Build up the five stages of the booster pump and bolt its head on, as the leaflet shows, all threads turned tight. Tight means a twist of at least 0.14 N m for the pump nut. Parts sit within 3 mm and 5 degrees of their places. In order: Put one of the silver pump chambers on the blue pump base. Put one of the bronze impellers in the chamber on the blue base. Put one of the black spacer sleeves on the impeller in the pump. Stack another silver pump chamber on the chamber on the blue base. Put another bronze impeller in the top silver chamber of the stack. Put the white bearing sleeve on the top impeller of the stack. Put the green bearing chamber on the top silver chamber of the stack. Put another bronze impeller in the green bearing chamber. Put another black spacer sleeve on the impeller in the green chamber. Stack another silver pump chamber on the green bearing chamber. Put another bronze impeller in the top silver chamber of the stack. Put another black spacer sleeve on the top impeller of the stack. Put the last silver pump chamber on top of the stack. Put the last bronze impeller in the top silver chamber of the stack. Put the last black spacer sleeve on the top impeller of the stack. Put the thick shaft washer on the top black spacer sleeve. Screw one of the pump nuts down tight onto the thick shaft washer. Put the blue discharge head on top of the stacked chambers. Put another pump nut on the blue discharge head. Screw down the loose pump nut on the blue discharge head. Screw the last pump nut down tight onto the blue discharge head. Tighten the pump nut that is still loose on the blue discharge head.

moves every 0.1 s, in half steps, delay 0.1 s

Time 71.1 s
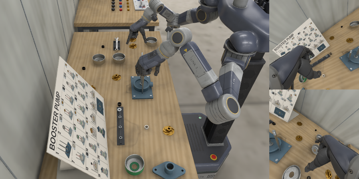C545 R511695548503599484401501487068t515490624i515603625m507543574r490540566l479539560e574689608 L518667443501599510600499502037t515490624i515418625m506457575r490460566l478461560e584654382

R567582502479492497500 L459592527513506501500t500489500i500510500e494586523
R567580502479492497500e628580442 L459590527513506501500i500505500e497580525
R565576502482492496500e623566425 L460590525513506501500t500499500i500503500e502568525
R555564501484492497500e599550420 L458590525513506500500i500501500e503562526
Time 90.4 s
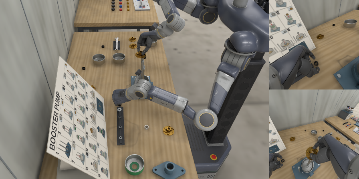C545 R516676498468592476439500579007t515535624i515568625m507545563r490543556l478541551e538624565 L489728461505592539599500489019t515477624i516430625m506457574r490460566l479461560e581694401

R510516498499508497500
hold
R504498502500500500500
R504498502
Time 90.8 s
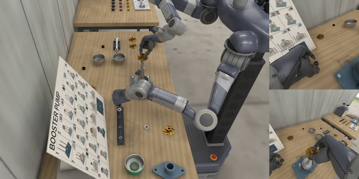C545 R518679497468592477443500582007t515535624i515568625m507545563r490543556l478541551e537625560 L489728461505592539599500489019t515477624i516430625m506457574r490460566l479461560e581694401

hold
hold
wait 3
R504500502 L501502503
R505504498499496502500 L492516503
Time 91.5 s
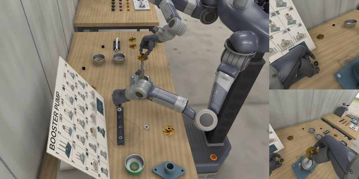C545 R518679497468592478443500582007t515535624i515568625m507545563r490543556l478541551e537625560 L489728461505592539599500489019t515477624i516430625m506457574r490460566l479461560e581694401

R506510496500490500500 L483532503t500497500i499502500
R503518497 L486538502t500496500i499503500
R502522501 L496532500
R504522502 L502518501499500502500t500497500i500504500
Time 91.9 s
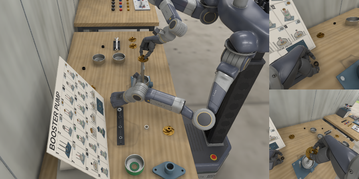C545 R518681496469592476440500580007t515535624i515568625m507545563r490543556l478541551e536627561 L486734461505592539599499489016t515475624i515431625m506457574r490460566l479461560e580695404

R504520502 Lt500497500i500504500
R504522502
R501522503e498506499 Lt500497500i500504500
R501512503 Lt499497500i500504500
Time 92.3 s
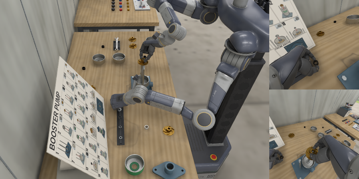C545 R519687496469592477440500580007t515535624i515568625m507545563r490543556l478541551e535630560 L486736461504592539599500489010t515471624i515435625m506457574r490460566l479461560e581696404

Lt500497500
Lt500501500i500501500
Lt501496499i501505499m500500499r500500499l500500499
R502508501 Lt501492497i502509497m500500497r500500497l501500497
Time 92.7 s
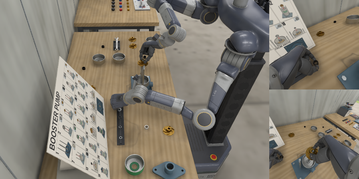C545 R518688496469592476439500580006t516535624i515568625m507545563r490543556l478541551e535630560 L486736461504592539599500489008t515470624i515436626m506457574r490460566l479461560e581696404

R502530501 Lt501489497i502510497
R501558503500498500500 Lm500500497r500500497
R501582503e492542494 Lt501489497i501510497m500500497r500500497l501500497
R501588503498498499500e493544490 Lm500500497
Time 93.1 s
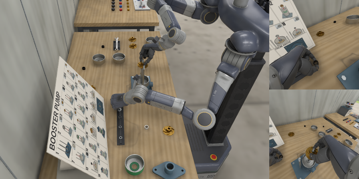C545 R518693496468592476439500579006t516535624i515568625m507545563r490543556l478541551e535633559 L486736461504592539599500489007t515469624i516438625m506457571r490460563l479461557e581696404

R502594501499498497500e493548490 Lm500500497r500500497
R502598501501496498500e494548489 Lm500500497r500500497l500500498
R499592502
R502580501 Lm500500497r500499497l500500498
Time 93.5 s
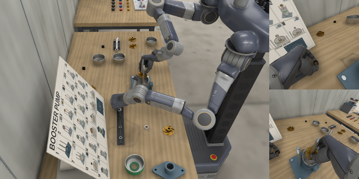C545 R518711496469592475437500578006t517535624i515568625m507545563r490543556l478541551e533642557 L486736461504592539599500489007t516469624i516438625m506457568r490460560l479461554e581696404

R502560501
R502544501499498497500
R501538503e501516498 Lm500499498r499499499l500499499
R501538503e501514494
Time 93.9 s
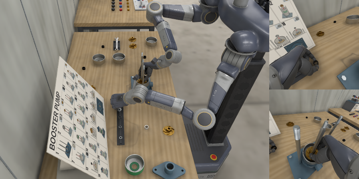C545 R518722496469592475437500577006t517535624i515568625m507545563r490543556l478541551e533649556 L486736461504592539599500489007t516469624i516438625m507457565r491459557l479461553e581696404

R502528501
Lm500499499r500498499l500499499
hold
hold
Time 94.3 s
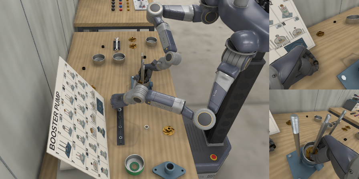C545 R518725497469592475436499577007t517535624i515567625m507545563r490543556l478541551e533650555 L486736461504592539599500489007t516469624i516438625m507456563r490459557l478460552e581696404

R502514501t500506498i501495499
R502510501t500501500i500499500
R502504501t500498500i500502500
R500494500t500497500i500503500
R502468501t500497500i500504500
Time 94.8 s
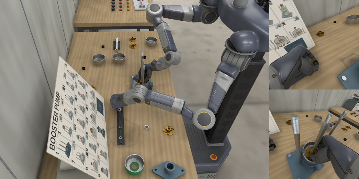C545 R518725496470592475436500577009t517533624i515569625m507545563r490543556l478541551e533650555 L486736461504592539599500489007t516469624i516438625m507455563r490457556l478459551e581696404

R502434501t500498500i500502500e500462509 Le499500502
R502410501t499493500m500499504r500498503l500500502e502446514
R502396501t498493500i500498500m500500506r500497504l500499503e505440518 L504494502
R501390503m500500506r500498507l501498506e508442517 L503470503e491484491
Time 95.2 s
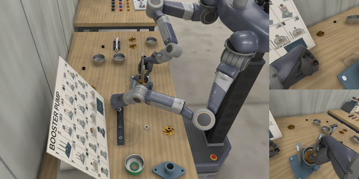C545 R518710496470592475436500577014t517528624i515571625m507544565r490542557l478541552e533643558 L486736461504592539599500489007t516469624i516438625m507455563r490457556l478459551e581696404

R501390503i500498501m500500506e510444516 L506442507500498500500e489476486
R501394503m499499505r500499503l500500503e513446515 L516432514500486500500e494482489
R502398510500502500500t499494500i500505500m499500502r500500502l500500502e515448520 L524432524500474500500
R491420542500506500500t499485501i500514500m500500502r500500502l500500502e518458546 L528432530500468500500
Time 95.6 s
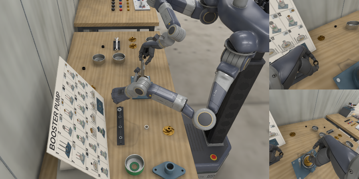C545 R518686497470592475437500577017t516524624i515570626m506544572r490540563l478540557e536630561 L488724463501592539600500496007t516469624i516438625m507455563r490457556l478459551e580693402

R482446578500510500500t500478501i500522500r500500502l501499502e522472576 L531434534500466500500
R477462597499514502500t500474500i500526500r500500502e527482590 L532436537498464499500
R478470604499514502500t500478499i500521499e532492592 L533438537501464498500
R484482605500514500500e532514592 L532436535501464498500
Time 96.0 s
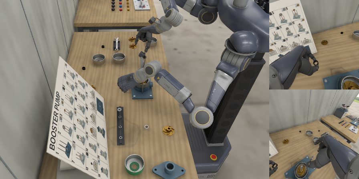C545 R514674514468592477443500582056t515499625i515596626m507544574r490540566l479539559e541622576 L494710470491592538597501523007t516469624i516438625m507455563r490457556l478459551e577692403

R493494605500516500500e531534585 L532436535500464500500
R503512603500516500500e535544582 L533438537500464500500
R513526601502516501500 L535440538500464500500
R524540597502516501500e546544576 L538444542499464497500
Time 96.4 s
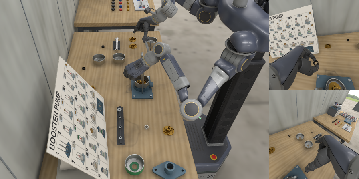C545 R513675537466592481453501588068t515490624i515602625m507544574r490540566l479539559e548628596 L501696478480592534587501549007t516469624i516438625m507455563r490457556l478459551e566687409

R530548589500514500500e554532569 L540450543499464497500
R526544572500512500500e552514555 L534460540500470500500e446458561
R522536557500510500500e543510540 L532470537500476500500e447408524
R521534549500510500500 L528476530499478497500e448360507
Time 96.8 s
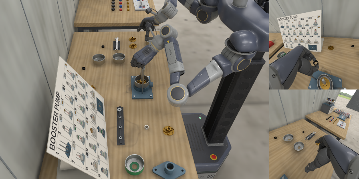C545 R518684555464592485462501593068t515490624i515602625m507544574r490540566l479539559e560634611 L508686487472592529573501568007t516469624i516438625m507455563r490457556l478459551e553679422

R525540560502510501500 L532472530499474497500e456330519
R531548576502512501500 L542466542501468498500e468324549
R533552586500514500500 L539476540501466498500e484362563
R535554587500514500500 L527498528501470498500e495420559
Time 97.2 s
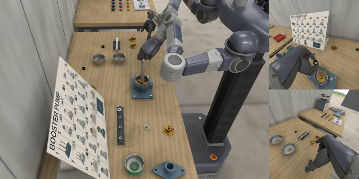C545 R523694570462592488470500595068t515490624i515602625m507544574r490540566l479539559e573638621 L515680494467592522557501582007t516469624i516438625m507455563r490457556l478459551e543645428

R534554584500514500500e596532536 L514508513501480498500e497466534
R532554583501514498500e597532527 Le499490511
R532554583501514498500e597518518
R532552583502514501500e592508511
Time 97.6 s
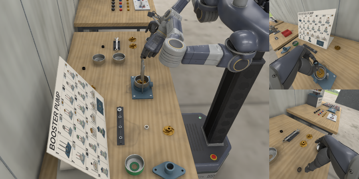C545 R529705587462592491479501598068t515490624i515602625m507544574r490540566l479539559e595644629 L518681497465592518546500589007t516469624i516438625m507455563r490457556l478459551e542633437

R532552583502514501500e583508505 Lt502490497l500499500
R532552583500514500500e567496498
R527544570500512500500e546488497
R520532551502510501500e531496499
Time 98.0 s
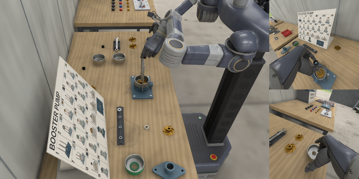C545 R537719609461592496491500600068t515490624i515602625m507544574r490540566l479539559e613645630 L518681497466592518546500589007t516469624i516438625m507455563r490457556l478458551e542633436

R513518528
R507506510500502500500
R503498499
hold
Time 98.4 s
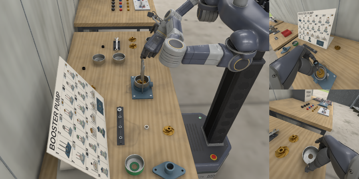C545 R539722614461592497494500600068t515490624i515602625m507544574r490540566l479539559e618645630 L518681497466592518547500589007t517469624i516438625m507455563r490457556l478458551e542633436

hold
hold
L503500497
R502496496
hold
hold
R501498498
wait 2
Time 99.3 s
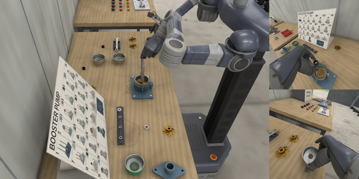C545 R539722614461592497494500600068t515490624i515602625m507544574r490540566l479539559e618645630 L518681497466592518547500589007t517469624i516438625m507455563r490457556l478458551e542633436

R502514501 L504510495
R501530503 L504522495t500490498e502498501
R501534503 L503532497e503490503
R502528501t500506501i500496501 L503540499e503484508
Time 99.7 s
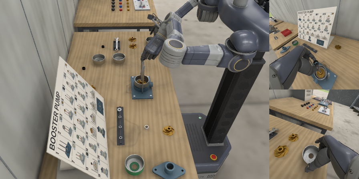C545 R539726614461592497494500600068t515490624i515602625m507544574r490540566l479539559e618647630 L518684497466592518546500589007t516469624i516438625m507455563r490457556l478458551e542633436

R503524499t500507501i500495501 L503554497e502484510
R503522499i500496500 L503568497e498500514
R501512498t500504500i500503499 L502576496e492526512
R502504496t500499500i500505499 L501582498e490544513
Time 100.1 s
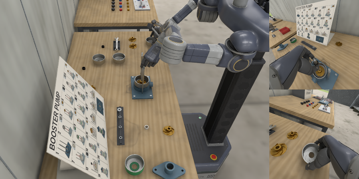C545 R539731615461592498494500600059t515496625i515596627m507544574r490540566l479539559e617652630 L518698497465592518547500589007t516469624i516438625m507455563r490457556l478458551e543631438

Rt500505501i500501500r500500499 L503582499e490554511
Rt500509501i500494501m500500497r500500497l500500498 L503578497e493556510
Ri500494501 L503562499
Rt500508501i500494501m500500497r500500497l501500497 L503544499
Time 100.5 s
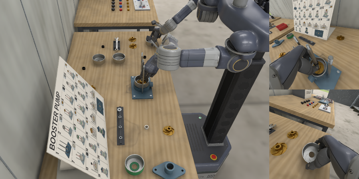C545 R539732614461592497494500600056t515499625i515596627m507544572r490540564l479539558e617652630 L518716496466592518547500589007t516469624i516438625m507455563r490457556l478458551e541642441

Rt501510501i500492501m500500497r500500497 L503532497
Rt501511501i500491501m500500497r500500497l501501497 L502522496
Rm500500497r500500497 L501510498
R501498498m500500497r500500497l500500498 L503502499
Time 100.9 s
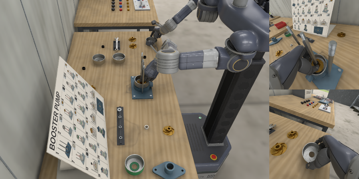C545 R539732615461592497494500600055t515500625i515595626m507544568r490540561l479539555e617652630 L518722496466592518547500589007t516469624i516438625m507455563r490457556l478458551e540648441

Rt500511501m500500497l500500498
Rm500500497r500501497l500500498
Rt500513501i500489502m500500497 Lt500492498i501507498
Rt500518500i500483502m500501498l500501499 Lt500497499i500502499
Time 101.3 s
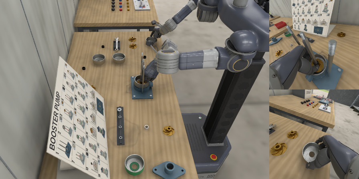C545 R539732615461592497494500600054t515500625i515595626m507544565r491540558l479540552e617652630 L518722497466592518547500588007t516469624i516438625m507455563r490457556l478458551e540648442

R501492498t501519500i501481502r499501499 L501498498t500501500i500499500
R500470496t500521500i501480502r499502499 L501496498t500502500i500498500
R497444488t501521500l500501499e492466503 L501492498t500504500i500497500
R492434461500496500500e474464503 L503468497t500504500i500496500e498498499
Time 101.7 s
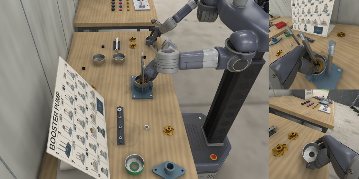C545 R538730614461592497494500600054t514501625i515595627m507545563r490542557l479541552e617651630 L518722497466592518547500588010t516470624i515436625m507455563r490457556l478458551e540648441

R483434433500492500500e452480504 L503440497t500505500i500496500m500501505r500502503l501502502e502462490
R476442418500490500500e431494501 L502418496t499503500i500496500m500502507r500502506l500501502e504444491
R473450415500488500500e417500499 L501404498t499502500m500501508r500501504l501502506e508444488
R473452415500488500500e409504493 L502398501m500500506r500501503l500501503e510446489
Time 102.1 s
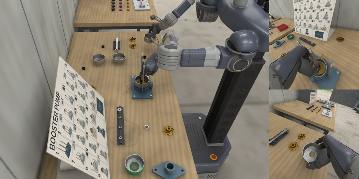C545 R534715600461592495488500599054t514501625i515595627m507545563r490543556l478541551e608646630 L518707496466592518547500588017t516475624i515431625m507456568r490459560l478460553e541641440

R474452413500488500500e403504486 L503398499m500500502r500500502l501502504e512446488
R474452413500490500500e400504478 L503398495m500500502l501501503e515446487
R474452413500490500500e398502468 L502406486t500501500m500500502r500500502e516452479
R472452412499488502500e399496460 L505438452r500500502e523466451
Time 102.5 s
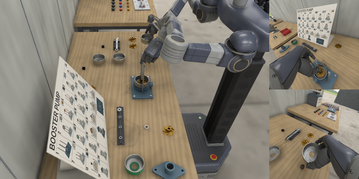C545 R527705581462592492480500598054t514501625i515595627m507545563r490543556l478541551e587646627 L518685496466592518547500588017t515476624i515430625m507457572r490459563l479462558e544629437

R472452412499488502500e403492453 L510472416r500500502l500500501e531482418
R472452412500488500500t503521500m500500499e409472445 L509492399r500500502e541492402
R474450413500488500500e417434435 L510500397502498501500m500500501e549498399
R474450413500490500500e429420430 L512508398l500499501e552516401
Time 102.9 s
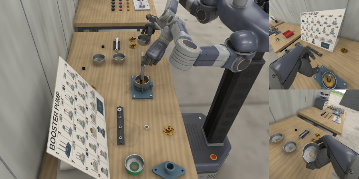C545 R521695561463592489471500596054t515501625i515595627m507545563r490543556l478541551e565643617 L519679478466592518546500589018t515477624i515430625m507456574r490459565l479462559e550624420

R473452415499490502500e439436428 L510518401e556540403
R473452415499488502500e449462430 L511534406
R473452415500488500500e455470431 L509548414
R473452415500488500500e463464428 L509562423
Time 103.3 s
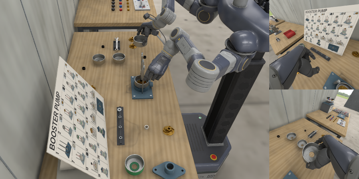C545 R514685542463592486463500593054t515501625i515594627m507545562r490543556l478541551e551630601 L521685457465592518546500589018t515477624i515430625m507457574r490459565l479461560e563629399

R476452414499488502500e467470428 L508572431
R483456413499488502500e469480424 L508578440
R494464409500488500500e470488422 L508582444499498502500
R511474408500488500500e473492419 L507584446
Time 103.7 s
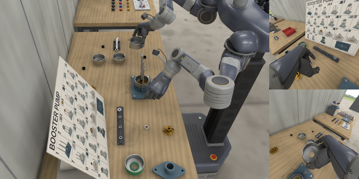C545 R509675522465592483455500589054t515501625i515594627m507545562r490543556l478541551e544623585 L522702442465592518546500589018t515477624i515430625m507457574r490459565l479461560e576637387

R527486409500488500500e478496419 L505584445
R535492415499490502500e482498424 L507580446
R536498426499492502500e486504430 L507574451
R529512452500492500500e491510454 L505560460e535542487
